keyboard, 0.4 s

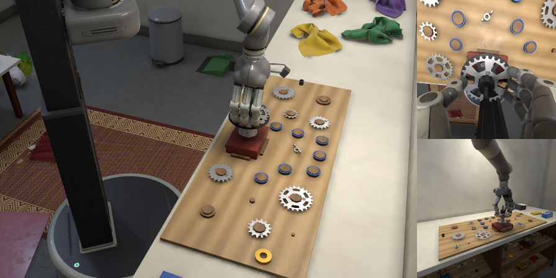R 118 772 1080, 0 100 0, -30 0 -95, 84, tips 0 -52 176, 30 50 178, 0 56 178, -30 50 178. Base. Camera 924, 0 64 77, 100 1 0

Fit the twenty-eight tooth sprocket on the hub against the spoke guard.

> f8 x15
